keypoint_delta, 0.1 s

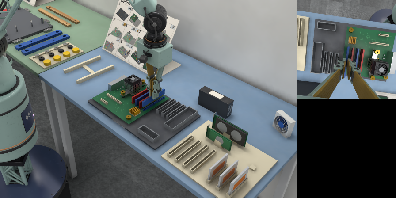R 29 880 1185, 0 100 0, -71 0 71, 6. Base. Camera 1744, 0 61 79, 100 -1 0

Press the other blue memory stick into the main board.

R502506502496500504504500496 B500500500
